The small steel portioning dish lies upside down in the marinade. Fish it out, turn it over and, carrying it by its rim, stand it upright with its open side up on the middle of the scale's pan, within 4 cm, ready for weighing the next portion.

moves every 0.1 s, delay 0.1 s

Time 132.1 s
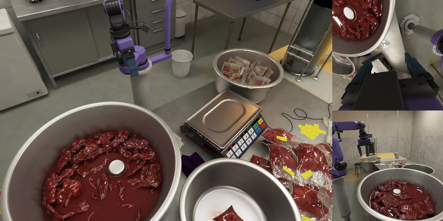C547 R464618417513599495460510591094e443568486

hold
R500500499499498501500
R499500496499494502500
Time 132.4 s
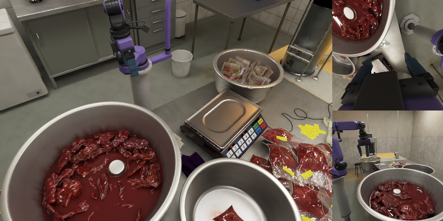C547 R464618417513599495459510591094e443568486

R498500492497487503500
R497500488496480505500
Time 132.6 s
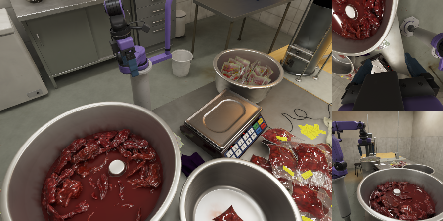C547 R463618415511599494450511586094e443568484

R497502483495472508500
R496504478494465511500
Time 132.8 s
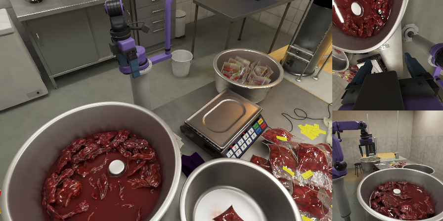C547 R463619411507599492433510573094e444568481

R496508474494462512500
R495514470495461513500
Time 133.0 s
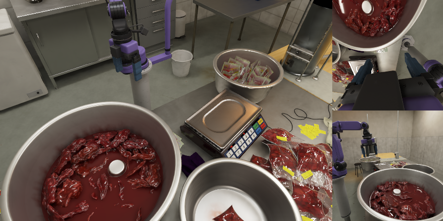C547 R462620406500599488414506550094e444567477

R495519469497460514500
R495524469498460515500
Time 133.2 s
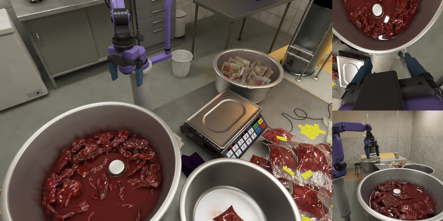C547 R461624399494599485402497521094e445567472

R494527469500461515500
R495529469501461516500
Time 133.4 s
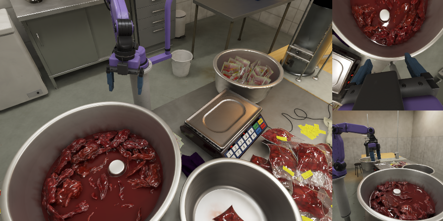C547 R460631392487598482401486491094e447568466

R495529469502461516500
R495529470503461517500
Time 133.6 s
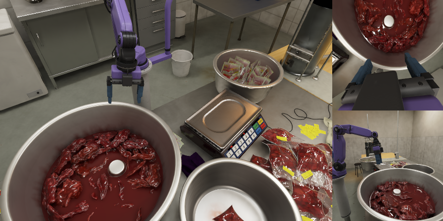C547 R459637385481596479411474462094e449570460

R494529470504462518500
R495530469506463518500
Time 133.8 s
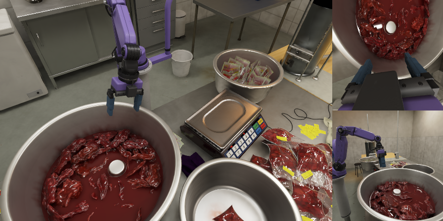C547 R457644378475594475430465438094e451572454

R495530469508463519500
R495529470508464520500
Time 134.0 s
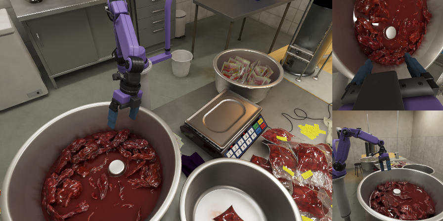C547 R456650371469591473457461419094e454575446

R495529470509464520500
R496528471511465520500
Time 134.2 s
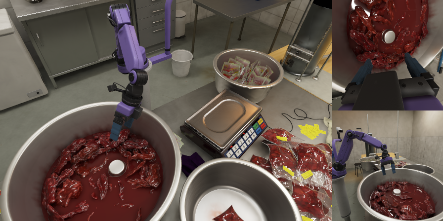C547 R455657364463588469487462408094e456579440

R496527474512466521500
R496526478513467522500
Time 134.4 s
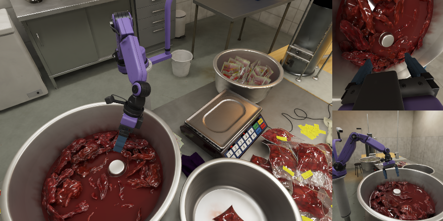C547 R455663358457584467517472406094e459583433

R497523483512471520500
R497518488511476517500
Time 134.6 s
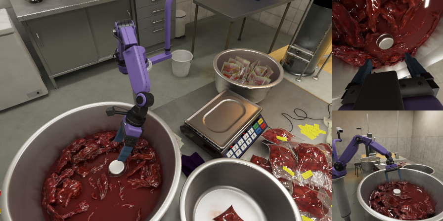C547 R454669354452580464542485411094e462588429

R498513493508483513500
R499508497505489508500
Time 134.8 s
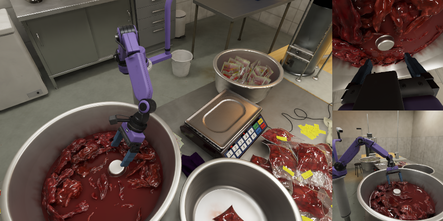C547 R453672352449577463555497417094e463590426

R500504500503494504500
hold
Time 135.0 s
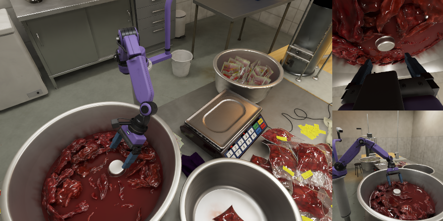C547 R453673352448576462560501420094e463591426

hold
R500501500500500500497
R499505499
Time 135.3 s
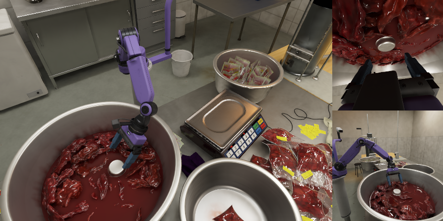C547 R453673352448576462560501420094e464591426

R497510498
R494517497501501501500
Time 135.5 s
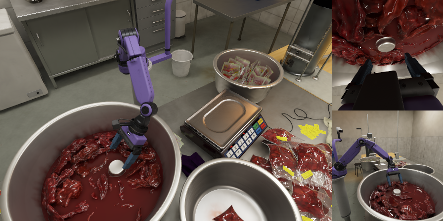C547 R453674352448576462560501420091e464592425

R492523496502501501497
R492525495502500501500
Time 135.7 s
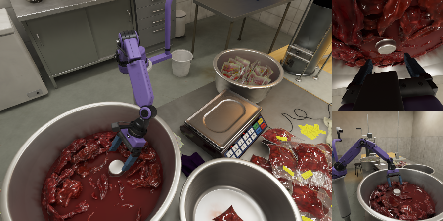C547 R452679351447576463560503420088e464595422

R492523495501500501497
R493521496501500501500
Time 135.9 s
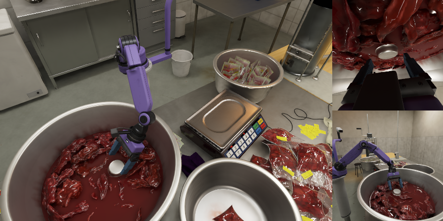C547 R450684350446576464560504420085e464599419

R495519497
R497513498
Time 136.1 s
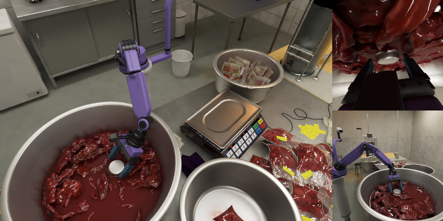C547 R448689349446576465559505420085e464602417

R499507499
hold
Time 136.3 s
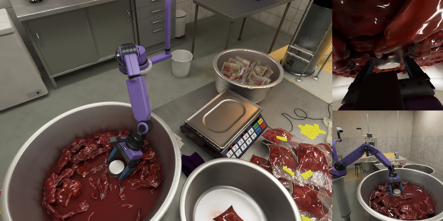C547 R448691349446576465560505420085e464602417

R500501500
R500501500500500500497
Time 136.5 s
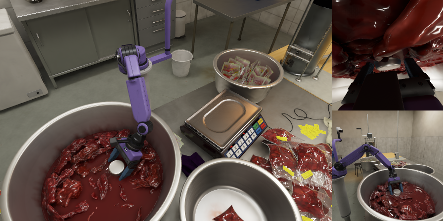C547 R448692349446576465559505420085e464603417

hold
hold
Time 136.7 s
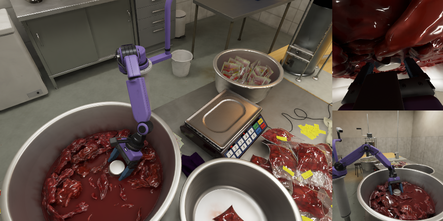C547 R448692349446576465559505420085e464603416

hold
R500500500500500500497
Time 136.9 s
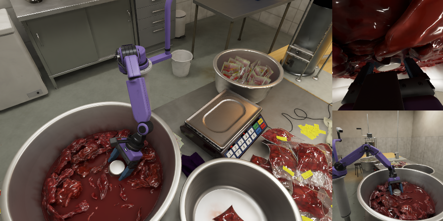C547 R448692349446576465559505420082e464603416

hold
R500500500500500500497
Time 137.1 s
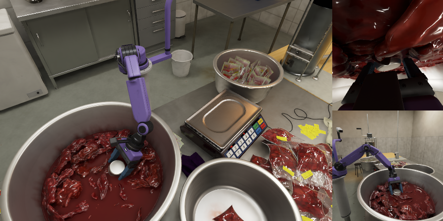C547 R448692349446576465559505420079e464603416

hold
R500500500500500500497
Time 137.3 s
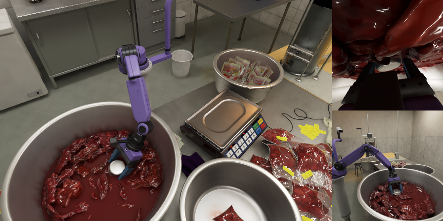C547 R448692349446576465559505420076e464603416

hold
R500501500500500500497
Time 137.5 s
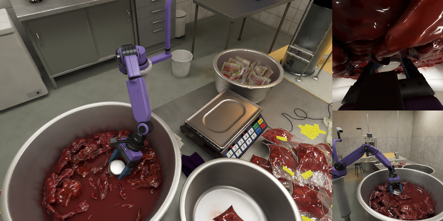C547 R448692349446576465559505420073e464603416

hold
R500500500500500500497
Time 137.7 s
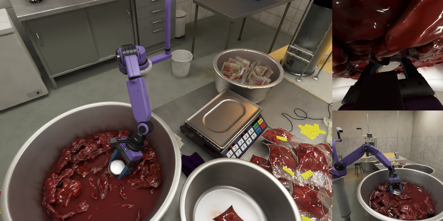C547 R448692349445576465559505420071e464603416

hold
R499500500500499500497
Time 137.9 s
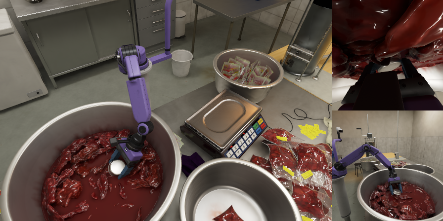C547 R448692349445576465559505420069e464603416

hold
R500500500500500500497
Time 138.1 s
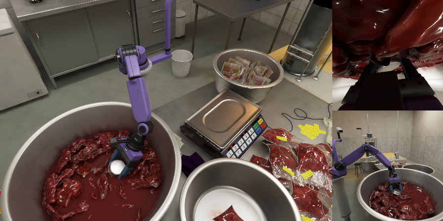C547 R448692349446576465560505420069e464603417

hold
R500501500500500500497
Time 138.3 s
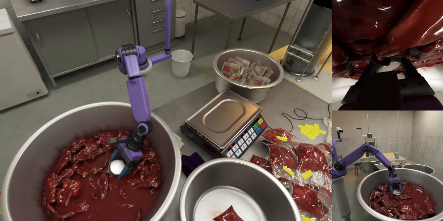C547 R448692349446576465560505420069e464603417

hold
hold
